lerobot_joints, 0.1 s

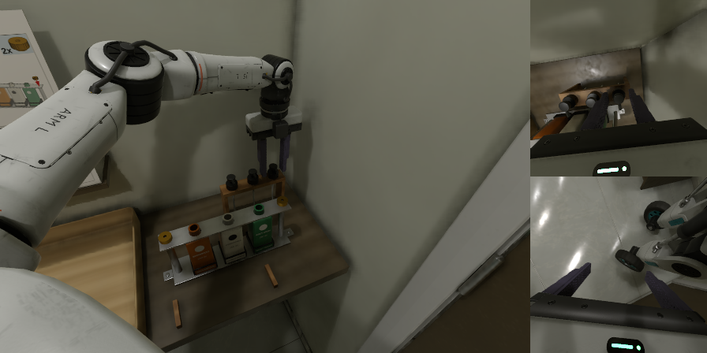R joints -48 5 27 59 -111 47 -16, -136 -317 484, 2 35 -94, 89 42 18, 128. L joints 99 29 -118 48 -68 78 70, 618 317 938, 0 0 -100, 82 -57 0, 48. Torso joints 392. Base. Head 32 40. Camera 142 45 1370, 65 41 -64, 53 -85 0
{"right_j1.pos": -48.0, "right_j2.pos": 5.3, "right_j3.pos": 27.5, "right_j4.pos": 58.8, "right_j5.pos": -111.2, "right_j6.pos": 47.5, "right_j7.pos": -16.3, "right_grip.pos": 100, "left_j1.pos": 98.8, "left_j2.pos": 29.1, "left_j3.pos": -117.5, "left_j4.pos": 48.1, "left_j5.pos": -68.3, "left_j6.pos": 78.4, "left_j7.pos": 69.9, "left_grip.pos": 37, "t1.pos": 391.5, "forward.pos": 0.0, "left.pos": 0.0, "turn_left.pos": 0.0, "pan.pos": 32.1, "tilt.pos": 40.1}

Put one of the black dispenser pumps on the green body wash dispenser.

{"right_j1.pos": -48.0, "right_j2.pos": 5.3, "right_j3.pos": 27.5, "right_j4.pos": 58.8, "right_j5.pos": -111.2, "right_j6.pos": 47.5, "right_j7.pos": -16.3, "right_grip.pos": 100, "left_j1.pos": 97.9, "left_j2.pos": 29.1, "left_j3.pos": -117.6, "left_j4.pos": 48.2, "left_j5.pos": -68.5, "left_j6.pos": 77.4, "left_j7.pos": 70.0, "left_grip.pos": 37, "t1.pos": 391.6, "forward.pos": 0.0, "left.pos": 0.0, "turn_left.pos": 0.0, "pan.pos": 32.0, "tilt.pos": 40.1}
